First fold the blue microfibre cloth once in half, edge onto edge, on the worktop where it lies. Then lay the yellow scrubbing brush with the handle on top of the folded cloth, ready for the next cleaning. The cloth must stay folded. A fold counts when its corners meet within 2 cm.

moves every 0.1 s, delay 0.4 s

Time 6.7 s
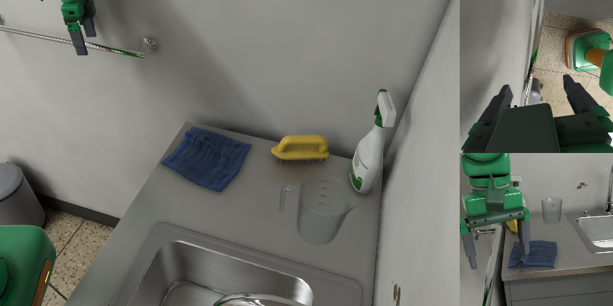C545 R396638501500600501502501400094e377561437

hold
R503497495
R508492488500502500493
R516487479500503500500
R524482472500504500494
R532483468500505500500
R539487466500505500495
R544496468499505500500
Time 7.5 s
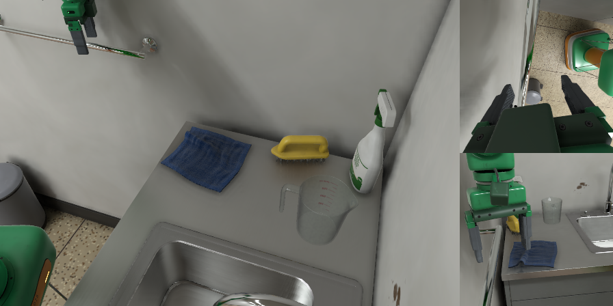C545 R398636498500600501501501400087e377560435

R547505472499506500494
R548511475499506500500
R549513477499505499495
R549516479500505499500
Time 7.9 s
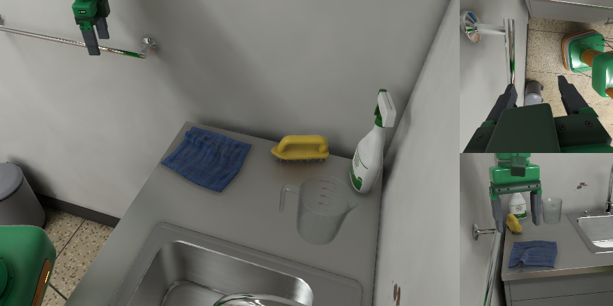C545 R413630484499600501494501400076e385555424

R548519480500505499494
R548522482499505500500
R548524486499505500495
R548527489500505499500
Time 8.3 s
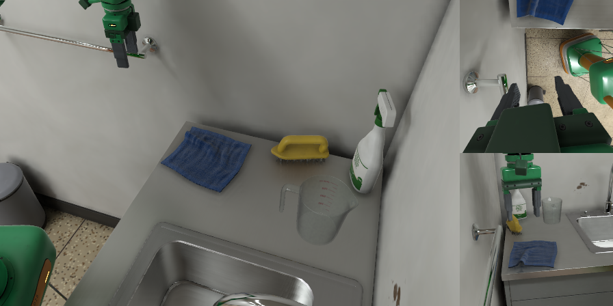C545 R434634474499600501486501401065e397556418

R546529491500505499495
R546532494500506499500
R544533496500506499495
R543534498500505499500
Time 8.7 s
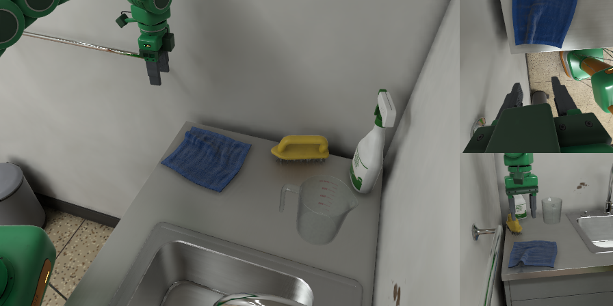C545 R455644467499600500478500402054e412562416

R543536498500505499494
R542535499500505499500
R543536499500505499496
R540535500501505499500
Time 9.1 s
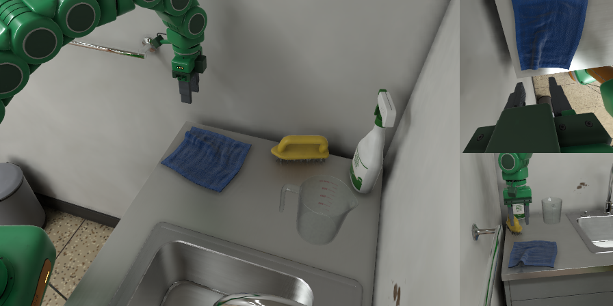C545 R475658464499600500470500405044e426573418

R534536500501504499500e524536508
R525533499501503499500
R517533499
R511529499
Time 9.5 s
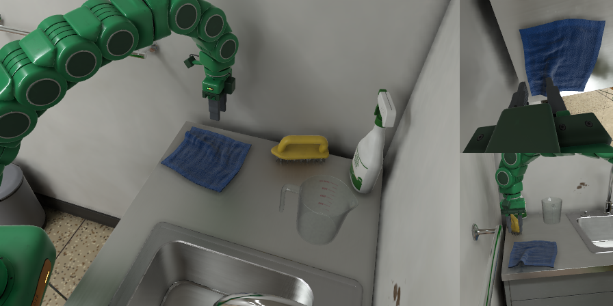C545 R491671463499600499463499407034e441586423

R506523499
R503515499
hold
hold
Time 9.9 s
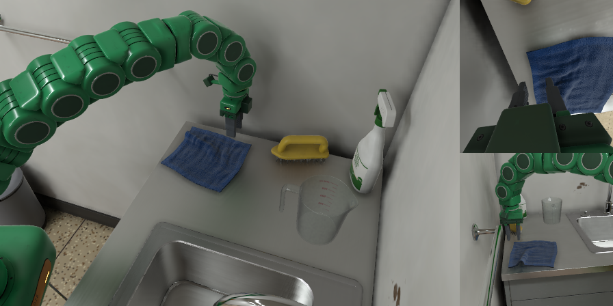C545 R503688462499600500459500409034e450600425

hold
hold
R501501500500500500492
R504506499499502500500
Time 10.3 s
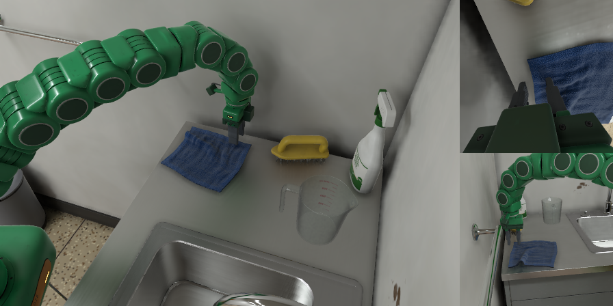C545 R505693462500600500459500409034e452604426

R507510498499503499494
R505513498500503499500
R503513499
R502510500
R501505500500500500500
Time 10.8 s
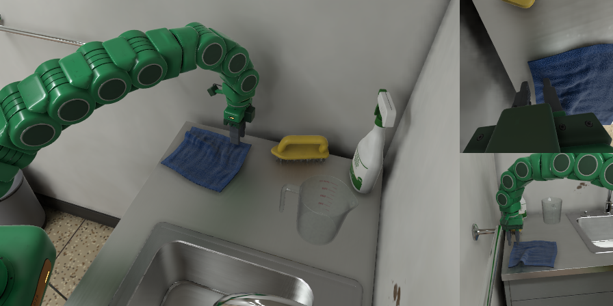C545 R506695462500600500457500410024e452605426

hold
hold
R500504499500500500488
R499504497
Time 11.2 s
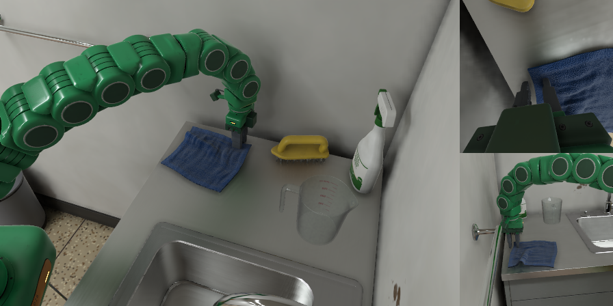C545 R507698462500600500456500410025e454608427

R498504495500500499476
R497503494
R497503495
hold
hold
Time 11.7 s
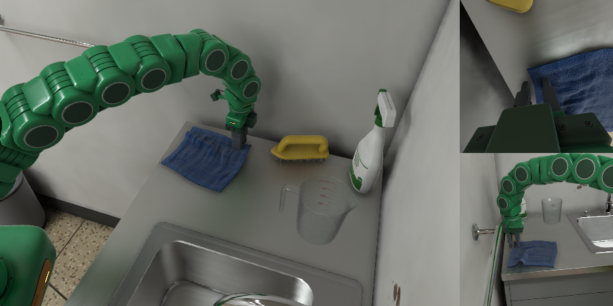C545 R507698461500600499455499411024e454608427

hold
R498491497501500500500
R496482493502500500500
R493472487503501499500
R489466480505502498500
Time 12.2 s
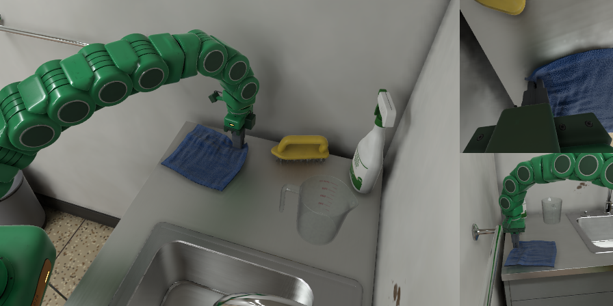C545 R506698459501600499455500411004e453606425

R486468474506502497500
R485474469506502497500
R483481465506502497500e483468453
R482486463507502497500
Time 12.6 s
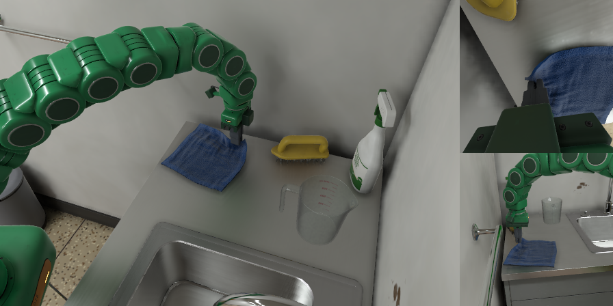C545 R504690455502600503454504411004e451600419

R486491471505502498500
R492497487
hold
hold
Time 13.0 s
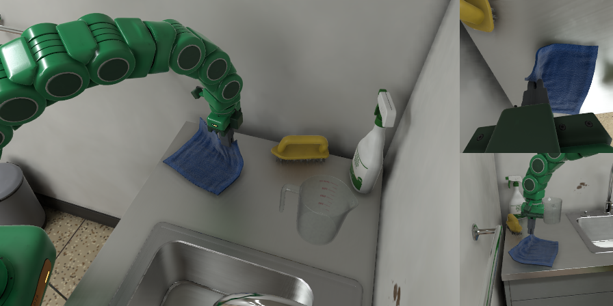C545 R497680442508599512452515413004e444584400

hold
hold
hold
hold
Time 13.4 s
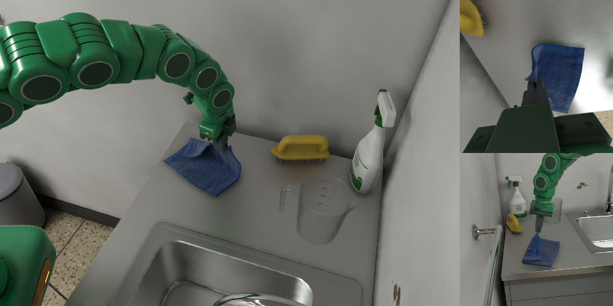C545 R494678436509598515451518415004e441580390

R495496489502505499500
R489494477503509498500
R485502471503510498500
R485512472504508498500
R485522473504506498500
R488527477504504498500
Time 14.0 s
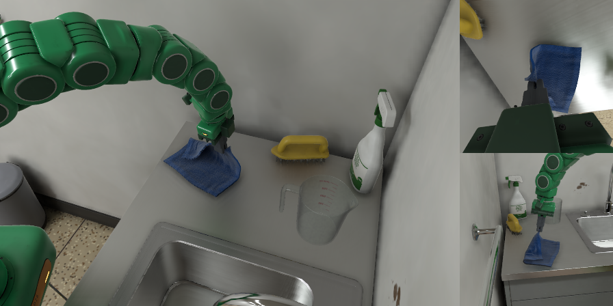C545 R493677433511598516447520417004e440579389

R491527482504503498500
R492525487503503498500
R495520491
R497515495
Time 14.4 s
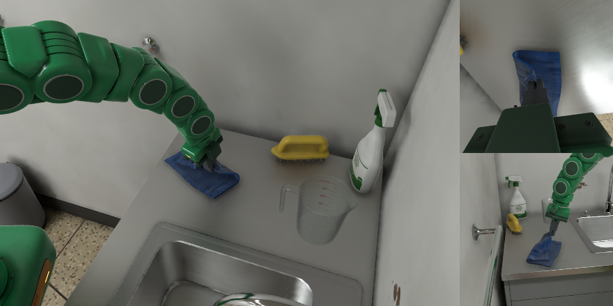C545 R487684421517596520440526425004e434577377

R499508498
hold
hold
hold
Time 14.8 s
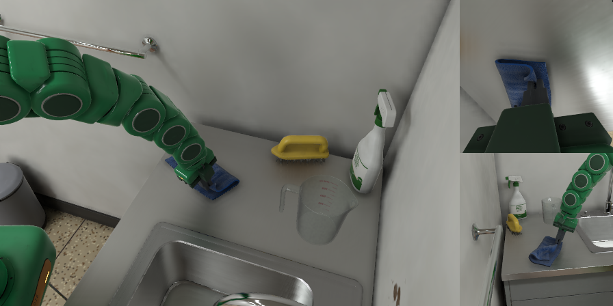C545 R484695416519595523438530428004e434581372

R500499500500500500519
hold
hold
hold
R500499500
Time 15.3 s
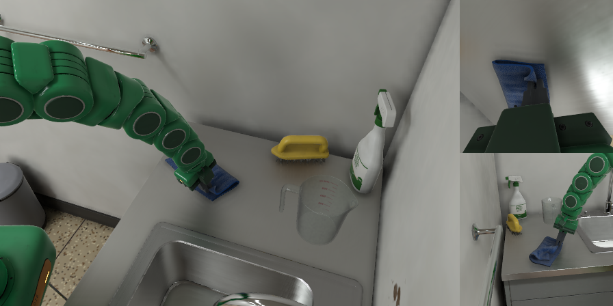C545 R484696416519595523438530428004e435582372

R499493500
R497487500
R496481500
R495479500
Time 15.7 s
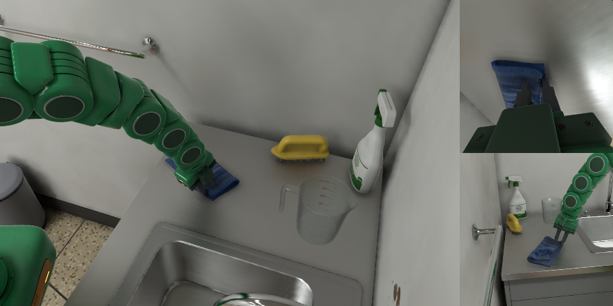C545 R484696416519595523438530428023e435582372

R497486500
hold
R500500500
hold
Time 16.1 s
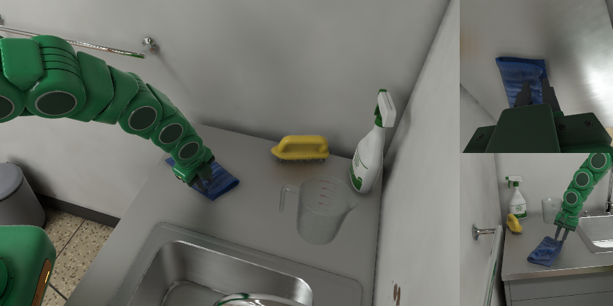C545 R483691416520595523438530428023e432579371

R500500499500500500478
R502503493499502501500
R505506486498504502500
R506509482497506503500
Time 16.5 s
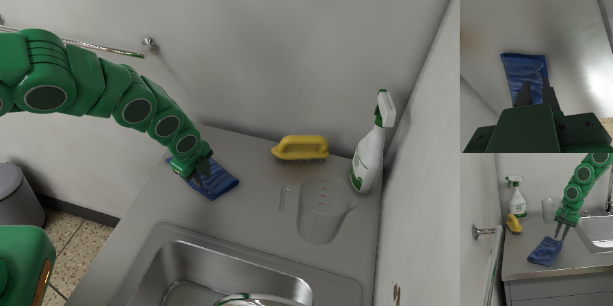C545 R482687416519595523438530428023e430577371

R506511481497507503500
R504514487e509508497
R502516494
R501515499
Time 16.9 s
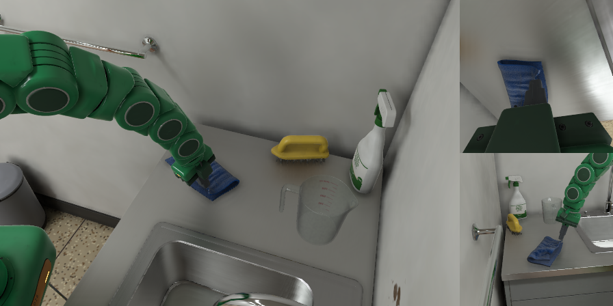C545 R484689412518596520435527430000e431577370

R501513500
R503507503
R505502504
R504500503
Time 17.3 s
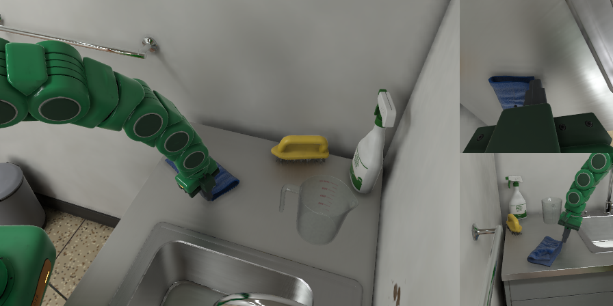C545 R485694408517597518430524432000e435581369

hold
hold
hold
R499490499
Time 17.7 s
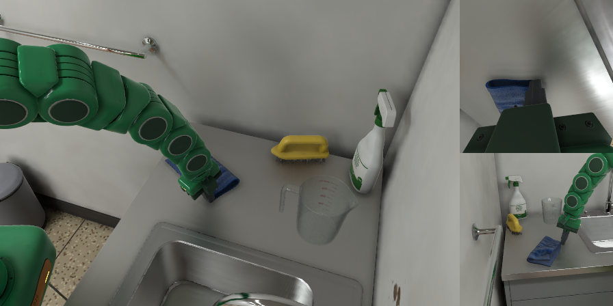C545 R487698409517597517431525432000e437583371

R498480499
R496474502500502500500
R492473506499505501510
R488480511498510503508
R485490516498514504510
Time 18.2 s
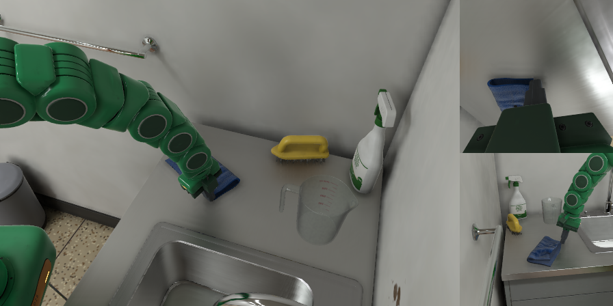C545 R487695409517597517431525432000e437582371

R484497519498517505500
R482499521498518506505
R481499522498518506500
R482498522498518505506
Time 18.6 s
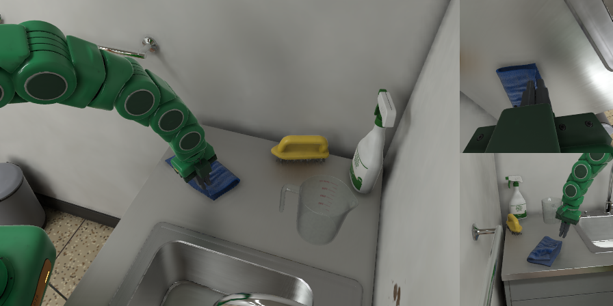C545 R483686412517598514423522440006e430575374

R482498522498518505500e491500527
R481499522498517506505
R481499522498517506500
R481500521498517505503
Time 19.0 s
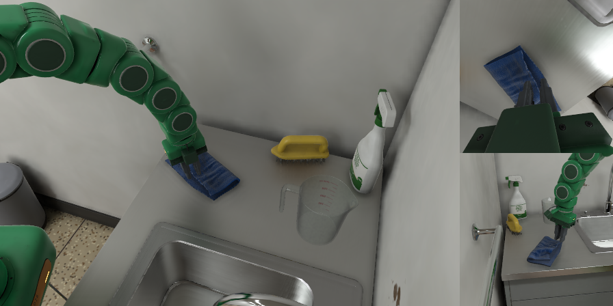C545 R475685420512599508410514459016e425574389

R481502520498515505500
R484504519499512504500
R486506517500507502500
R488507513
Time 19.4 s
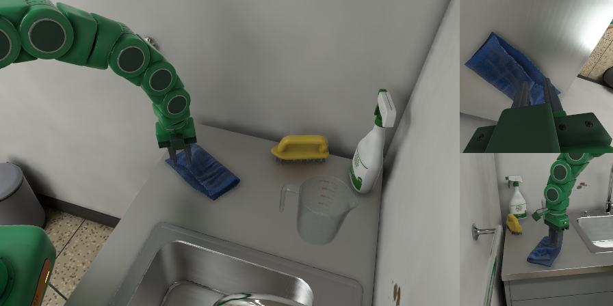C545 R466685431504600502401505487030e420574401

R492505507
hold
hold
hold
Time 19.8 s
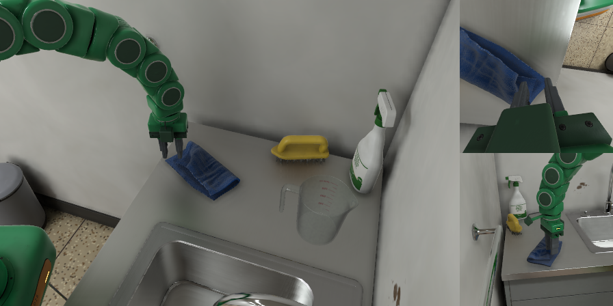C545 R459687439500600500400500501030e417576410

R501501500500498500500
R502504501500494500500
R503508501500490500500
R504511500500486500500
R504511500500485500500
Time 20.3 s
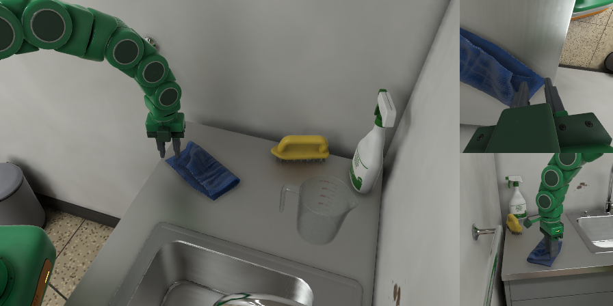C545 R458688440500600500400500501030e416576411

R504509500500486500500
R503509500500490500500
R502512500500495500500
R501511500500498500500
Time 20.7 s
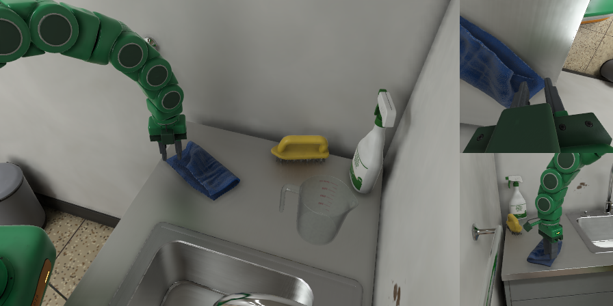C545 R459691440500600500401500487030e418578411

R500506499500499500500
hold
R499501500
hold
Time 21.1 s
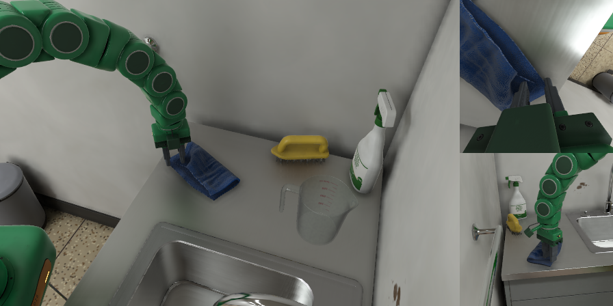C545 R461695440500600500404500473030e422581412

hold
hold
hold
hold
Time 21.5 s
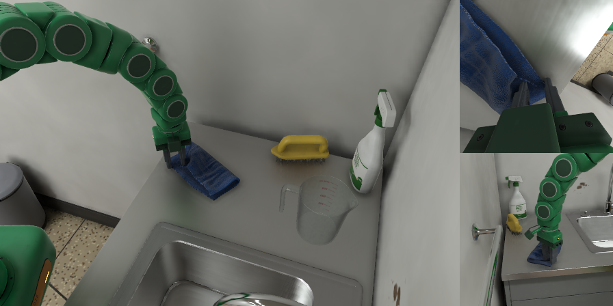C545 R461697440500600500404500472030e422582412

R502501500500500500484
R505501501
R507501502500500501490
R507501502500500501493
R505501501500500500493
R502501501500500500492
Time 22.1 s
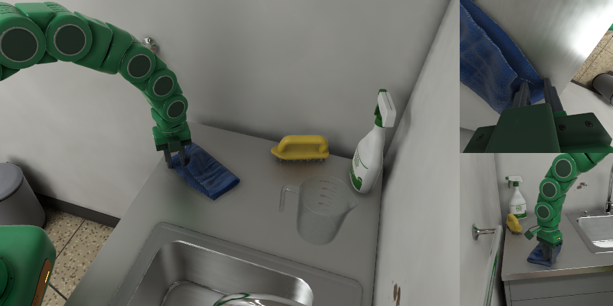C545 R461697440500600500404500472021e422582412

R500501500500500500495
hold
hold
hold
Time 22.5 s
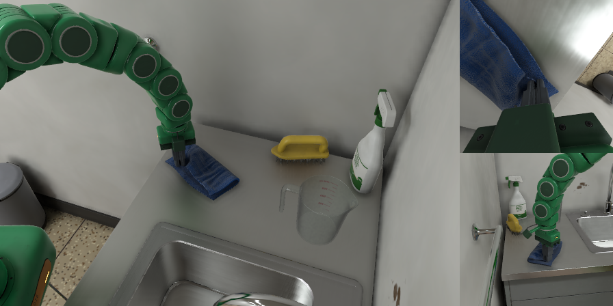C545 R464697441500600500404500472005e425583412

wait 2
R500492500500501499500
R500483500500502497500
R500477500501503494500
R499474500501505491500
R498476501502507488500
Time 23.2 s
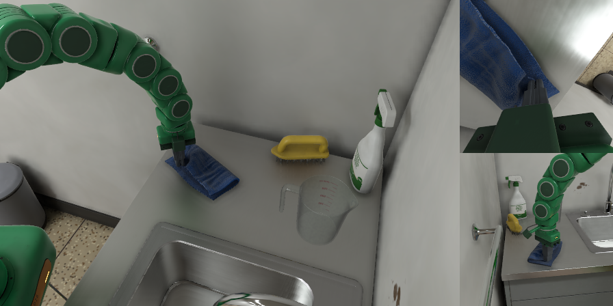C545 R464697441500600500404500472002e425583412

R498481501502507486500
R498488500502507486500
R498492500501506488500
R499496500501504493500
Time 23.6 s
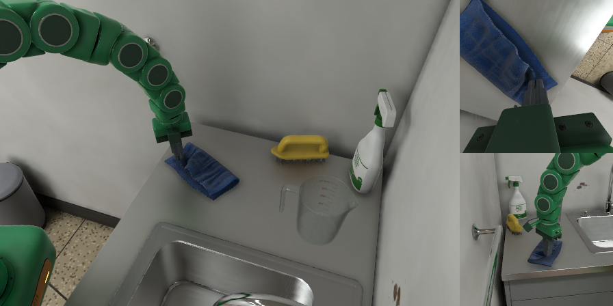C545 R463689441508600501403508476002e416577411

hold
hold
hold
R493507502500503494500
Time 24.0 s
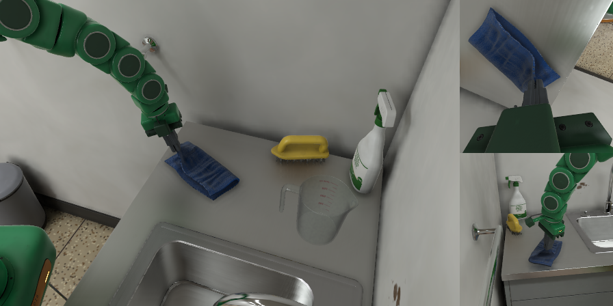C545 R462683441526597502404526486002e400574414

R486514504501506488500
R482519505502507486500
R483520505502507488500
R488520503501504492500
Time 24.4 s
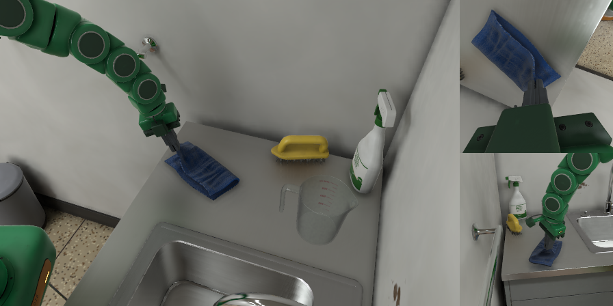C545 R462682441529596502405529488002e398574415

R494518501
R498511501
R499504500
hold
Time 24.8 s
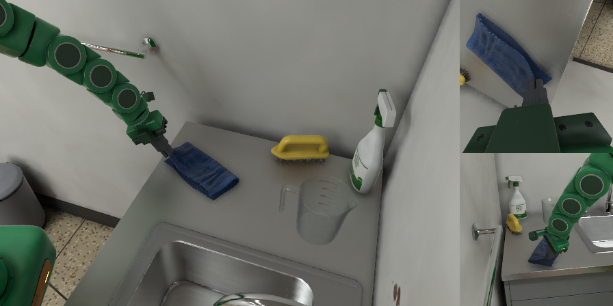C545 R455691443546589500411546498002e380583425

hold
R499500500500500500520
hold
hold
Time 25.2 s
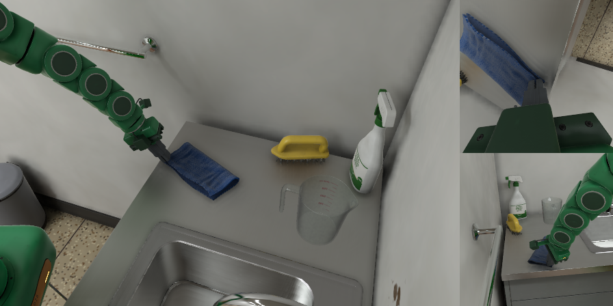C545 R454696444548588500412548499002e378588428

hold
R500498500
R500489500
R501480500
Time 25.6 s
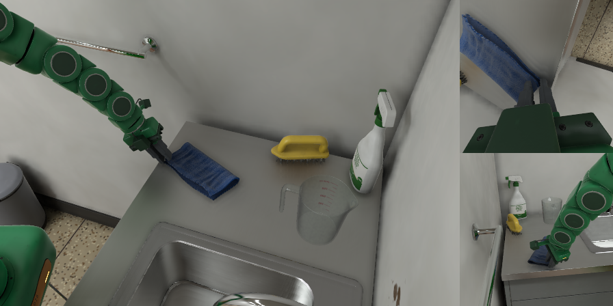C545 R454696444548588500412548499022e378588428

R508478501499496500500
R518480501497492501504
R528485501495487502500
R536489501494484502506
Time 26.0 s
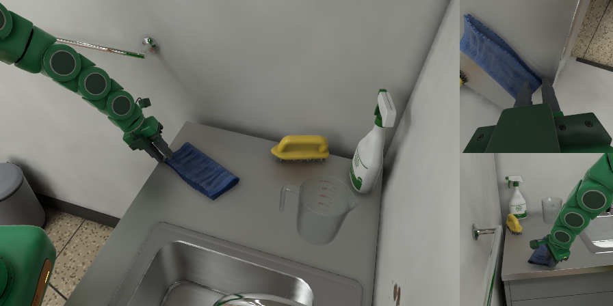C545 R454694444548588500412548499022e377587428

R540490501495483501500e547490483
R540491501495482501500
R540491502494482501500
R540491502494482502505
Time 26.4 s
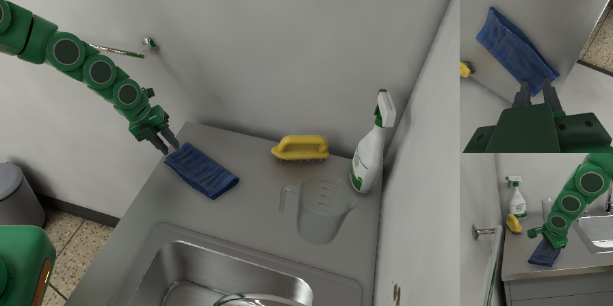C545 R461685444546589502412546487026e384581423

R540491501494482502500
R540490501495482501500
R539492501495482501500
R540491501494482501505
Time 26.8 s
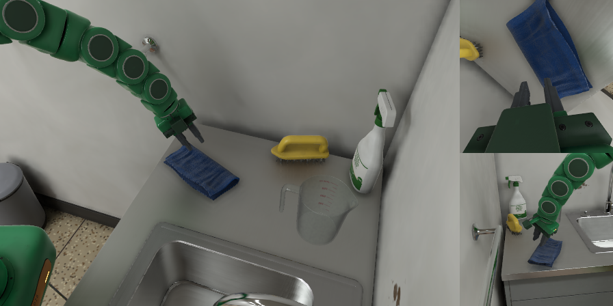C545 R478681445543590506418542461029e404577416

R540490502494482501500
R539491501494482501500
R540491501494483501500
R539491501494483501505
